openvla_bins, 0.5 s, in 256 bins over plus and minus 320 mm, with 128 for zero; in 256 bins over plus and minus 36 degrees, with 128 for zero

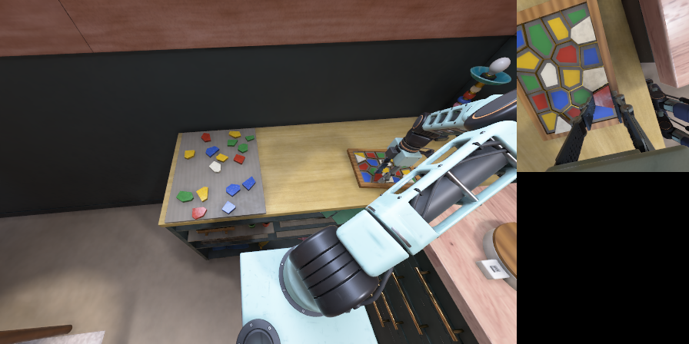R 544 13 809, 0 58 82, -3 81 -58, 37. Base. Head -6 54. Camera 1540, 0 -58 -81

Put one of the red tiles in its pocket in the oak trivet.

128 130 131 128 128 128 54 128 128 128 128 128
